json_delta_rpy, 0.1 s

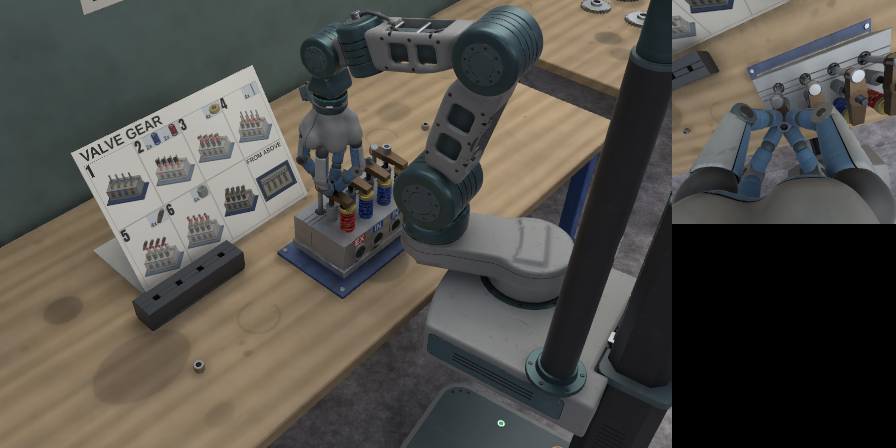R 428 58 191, 0 0 -100, -96 -30 0, 13, tips 0 -16 157, 16 0 157, 0 16 158, -16 0 158. Base. Camera -172 883 996, 43 -61 -67, -82 -58 -1

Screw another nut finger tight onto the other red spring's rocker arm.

{"arm": {"position": {"x": 0.1, "y": -0.2, "z": -0.8}, "rotation": {"roll": 0.0, "pitch": 0.1, "yaw": 1.5}, "grip": 0.00, "thumb": {"thumb_x": 0.0, "thumb_y": -3.6, "thumb_z": 2.4}, "index": {"index_x": 6.1, "index_y": 0.0, "index_z": 4.5}, "middle": {"middle_x": 0.0, "middle_y": 6.6, "middle_z": 4.3}, "ring": {"ring_x": -6.4, "ring_y": 0.0, "ring_z": 4.0}}}
